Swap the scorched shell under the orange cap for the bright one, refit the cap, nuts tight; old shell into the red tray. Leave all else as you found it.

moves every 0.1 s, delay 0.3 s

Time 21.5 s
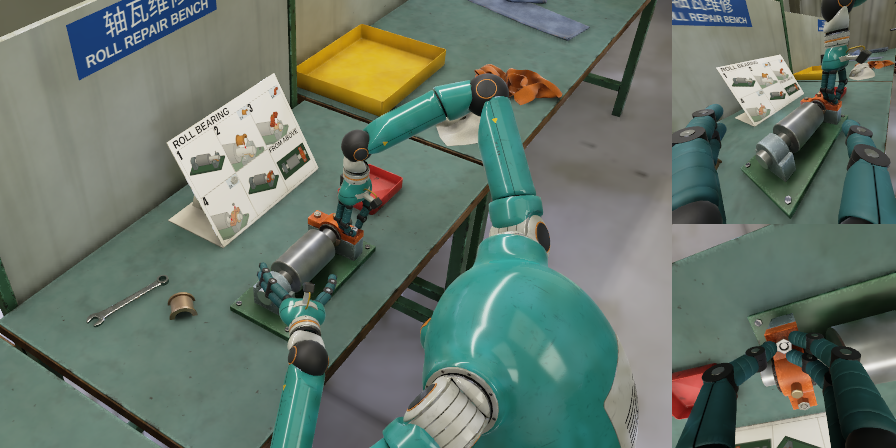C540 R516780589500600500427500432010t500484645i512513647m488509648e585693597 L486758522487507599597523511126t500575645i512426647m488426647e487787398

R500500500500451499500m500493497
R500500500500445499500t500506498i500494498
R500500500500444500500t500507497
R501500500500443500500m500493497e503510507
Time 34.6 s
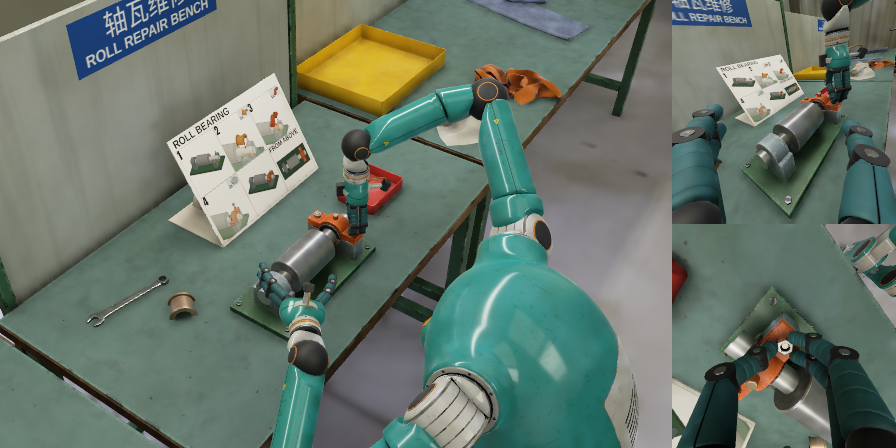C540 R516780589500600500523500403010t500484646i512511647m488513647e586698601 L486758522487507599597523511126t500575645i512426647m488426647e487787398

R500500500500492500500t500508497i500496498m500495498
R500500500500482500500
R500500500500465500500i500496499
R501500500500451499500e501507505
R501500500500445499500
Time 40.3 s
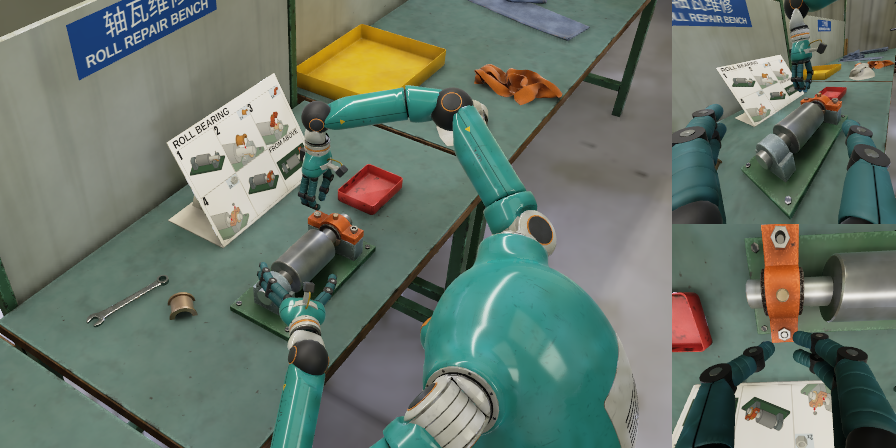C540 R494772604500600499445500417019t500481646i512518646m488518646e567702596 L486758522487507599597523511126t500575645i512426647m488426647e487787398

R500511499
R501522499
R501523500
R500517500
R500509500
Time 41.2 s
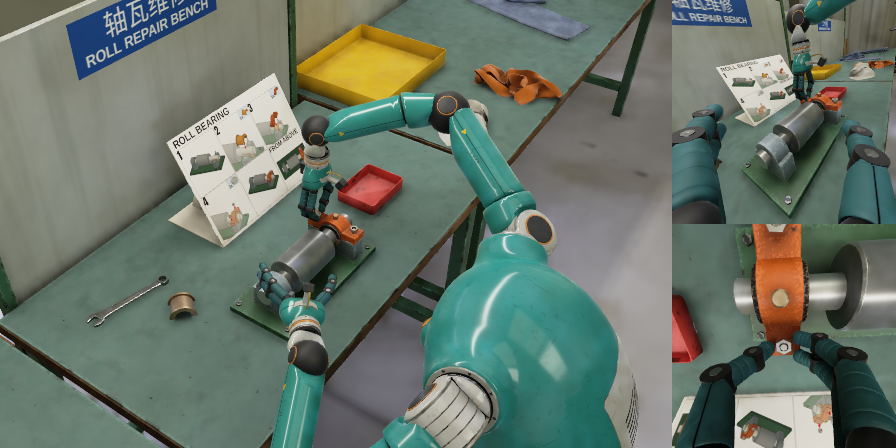C540 R494781604500600500445500417019t500481646i512517646m488517646e566704597 L486758522487507599597523511126t500575645i512426647m488426647e487787398

Rt500501499i500496500
Ri500494500m500494500
Rt500500499i500494500m500494500
Ri500495500
Ri500494500m500494500
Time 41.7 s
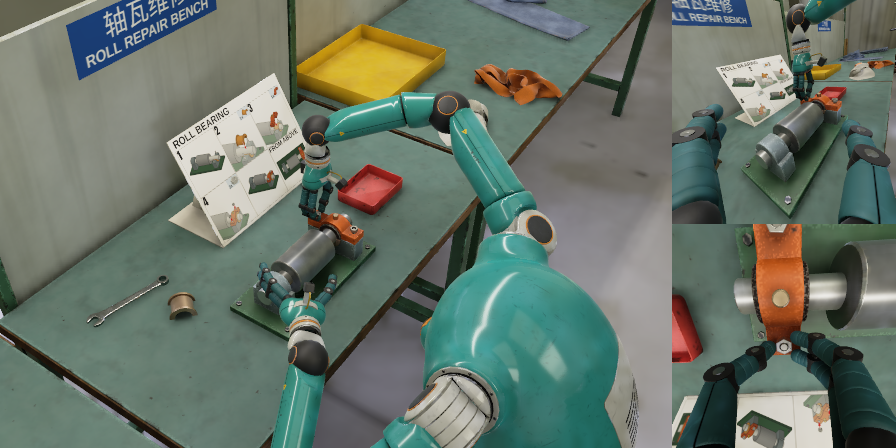C540 R494781604500600499445500417015t500482646i512514647m488514647e566704597 L486758522487507599597523511126t500575645i512426647m488426647e487787398

R501502501500499500500i500499500m500494500
R501502501500492500500t500502499i500498499m500498499
R501502502501482500500t500506498i500496498m500497498
R501502501501466499500t500509497i500493497m500495497
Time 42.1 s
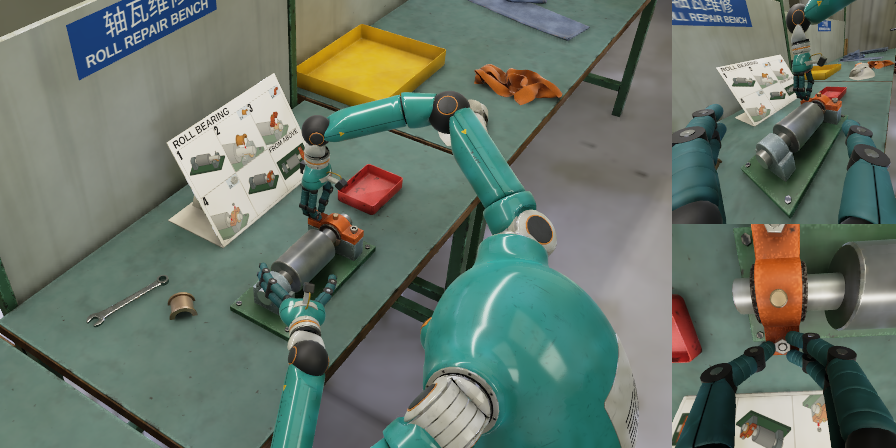C540 R494781603500600499445499417010t500482646i512509647m488509647e566704597 L486758522487507599597523511126t500575645i512426647m488426647e487787398

R501501501500451499500m500494497e501507504
R501501501500445500500i500493497
R501501501500443500500
R500501501500443500500e501506504
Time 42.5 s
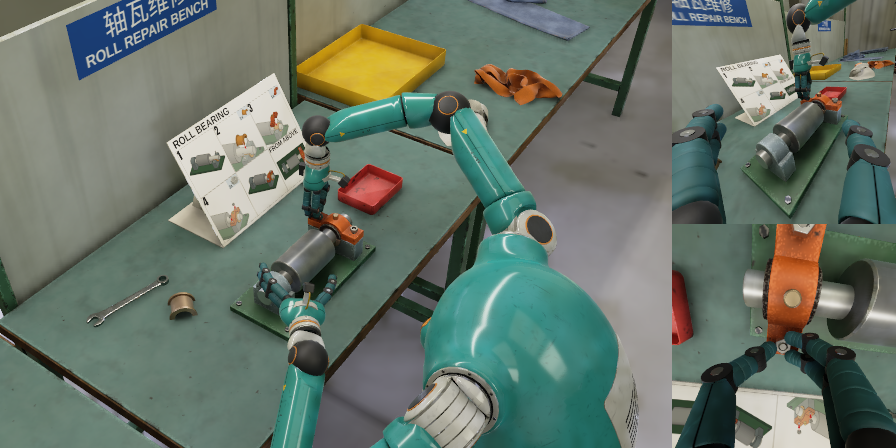C540 R494781603500600500479500402007t500484645i512508646m488507646e566705598 L486758522487507599597523511126t500575645i512426647m488426647e487787398

R500501501500443500500m500494498
R500501501500443500500
R500501501501444500500e501506503
R500500501501443500500
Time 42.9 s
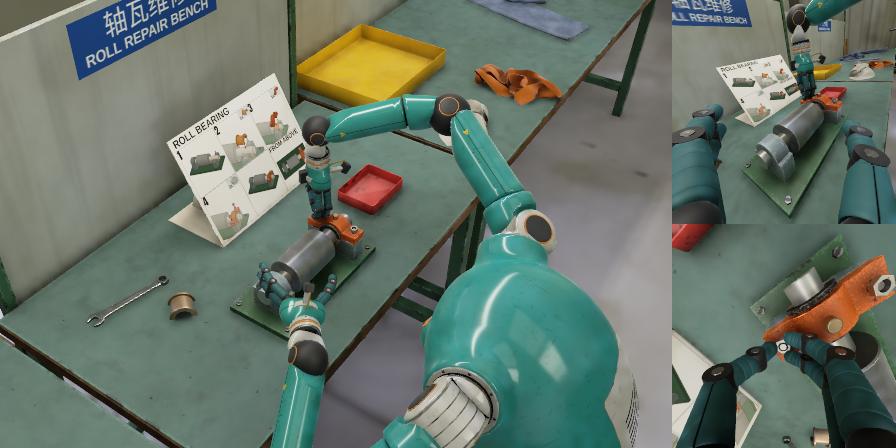C540 R494781603500600499559500419006t500484645i512508646m488507646e567707599 L486758522487507599597523511126t500575645i512426647m488426647e487787398

R500500501500443500500
R499501501500444500500
R499501501500444500500e500506503
R499500500500443500500
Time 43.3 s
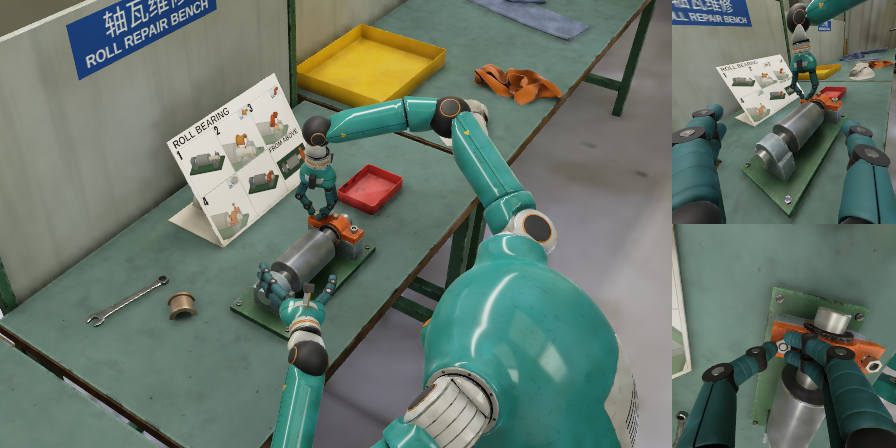C540 R494780604500600500599500490006t500484645i512508646m488507646e567709600 L486758522487507599597523511126t500575645i512426647m488426647e487787398

R499501500500444500500
R499501500500444500500e500505502
R499500500500443500500
R499500500500443500500
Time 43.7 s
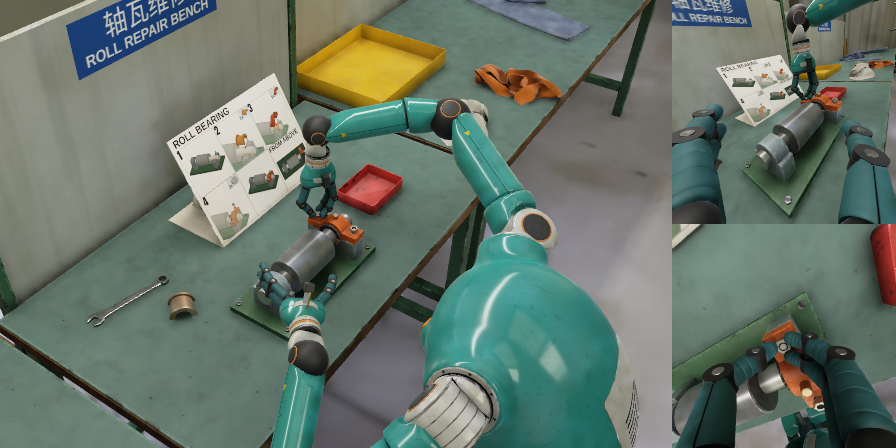C540 R494780604500600500574500567006t500484645i512508646m488507646e567711601 L486758522487507599597523511126t500575645i512426647m488426647e487787398

R500501500500444500500e500504502
R500501500500444500500
R500501499500443500500
R500500499500444500500e501504502
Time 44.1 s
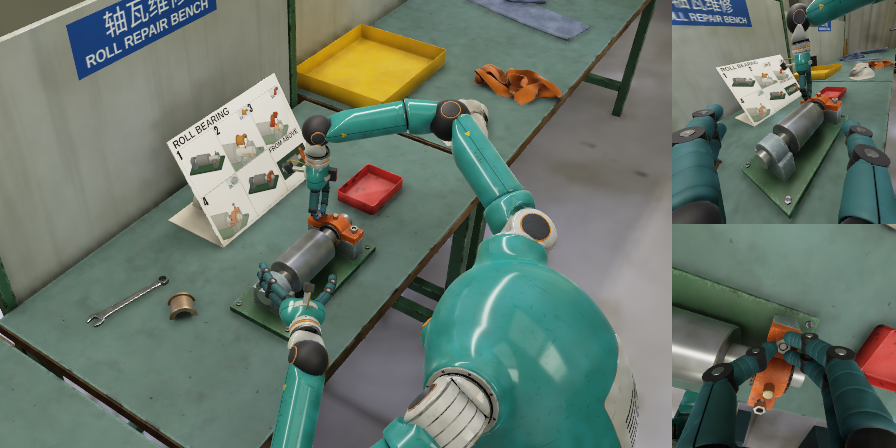C540 R494780604500600500500500600006t500484645i512508646m488507646e568712602 L486758522487507599597523511126t500575645i512426647m488426647e487787398

R500500500500448500500
R500501500500467500500
R500501500500488500500
hold
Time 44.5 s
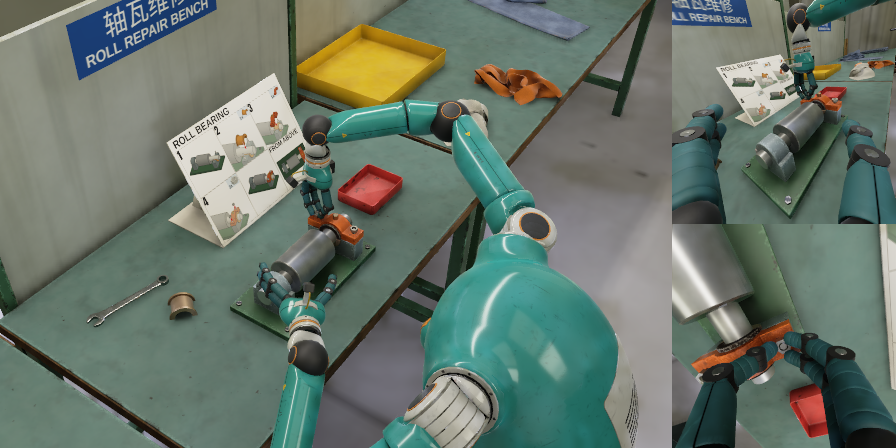C540 R494780604500600500426500567006t500485645i512508646m488507646e568714603 L486758522487507599597523511126t500575645i512426647m488426647e487787398

hold
R500500499t500505498i500495498m500496498
R500499499500501500500t500502499i500498499m500499499
R500498500500507500500t500499500i500501500m500501500
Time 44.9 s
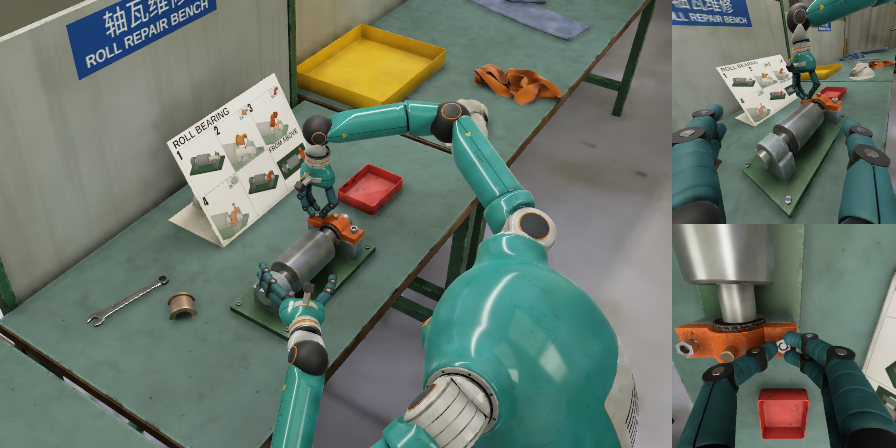C540 R494780604499600500414500552006t500485645i512508646m488507646e568714603 L486758522487507599597523511126t500575645i512426647m488426647e487787398

R500497500500517500500t500497500i500502500m500502500
R500497500500535500500t500496500i500504500m500504500e499500500
R500499500500551500500t500496500i500506500m500505500
R501500500500558500500t500499500i500507500m500508500
R500499500500559500500i500506501
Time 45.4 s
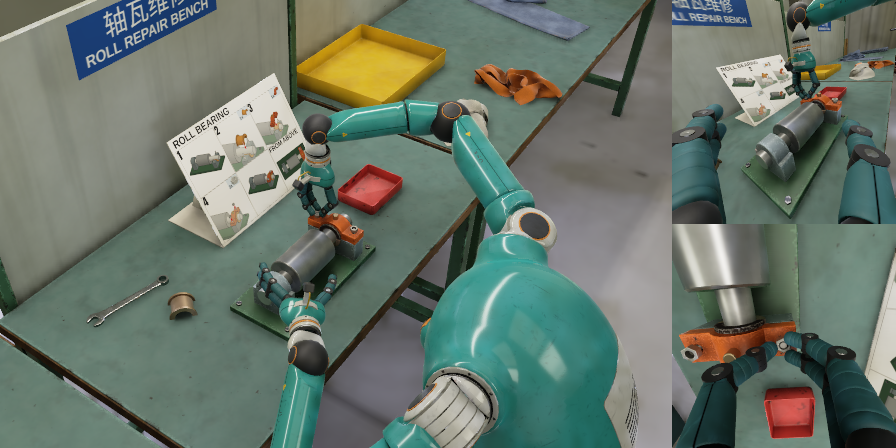C540 R494779604500600500425500566008t500483645i512509646m488508646e568713603 L486758522487507599597523511126t500575645i512426647m488426647e487787398

R500500500500560500500t500501501e498499499
R499500500500560500500
R500501500500560500500i500501500
R500499500500560501500
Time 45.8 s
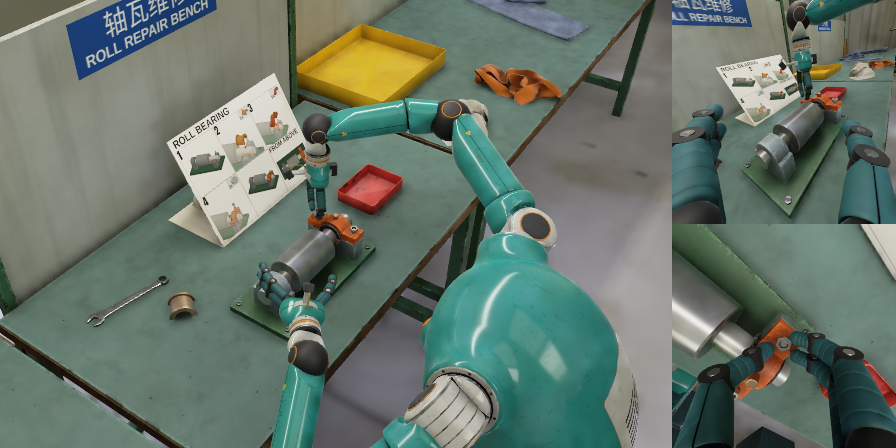C540 R494779604500600500502500600017t500481645i512516646m488516646e568712602 L486758522487507599597523511126t500575645i512426647m488426647e487787398

R500500500500560500500e501498499
R500500500500560500500
R500501500500560500500
R500499500500559500500
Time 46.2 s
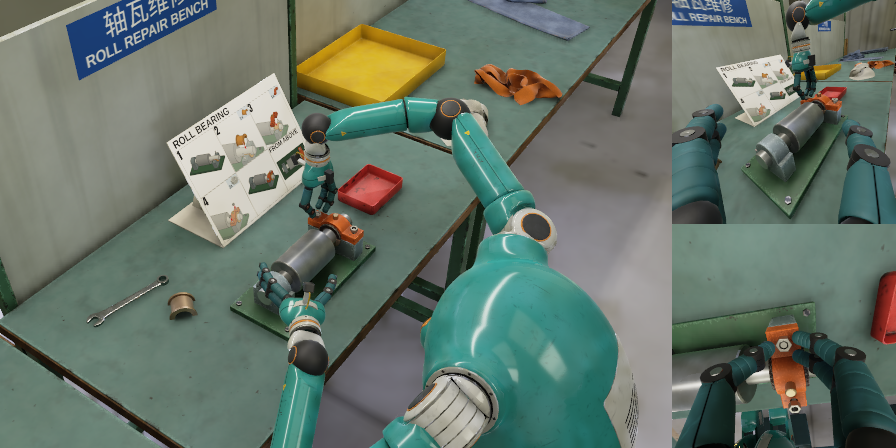C540 R494779604500600500579500561018t500482646i512517647m488517646e568710601 L486758522487507599597523511126t500575645i512426647m488426647e487787398

R500500500500560500500e498497498
R500500500500560500500
R500500500500560500500
R500499500500560500500e499495497
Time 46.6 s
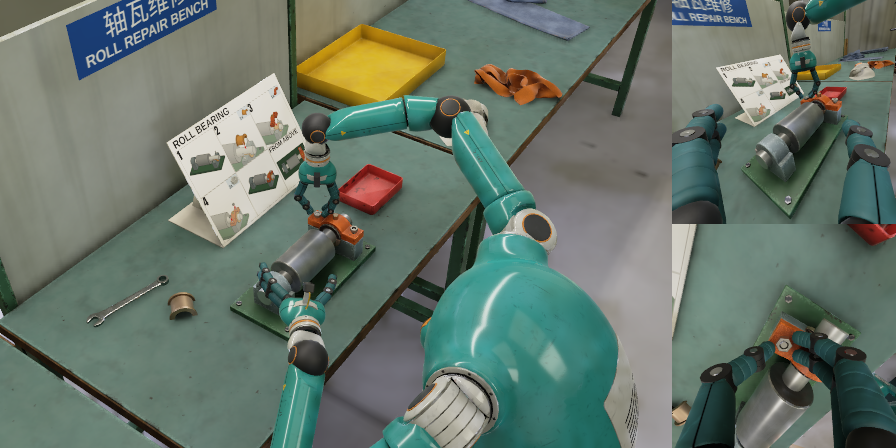C540 R494779604500600500597500477018t500482646i512517647m488517646e567708600 L486758522487507599597523511126t500575645i512426647m488426647e487787398

R500500499500560500500
R500501500500560500500
R500500500500560500500e499495497
R500500500500560500500
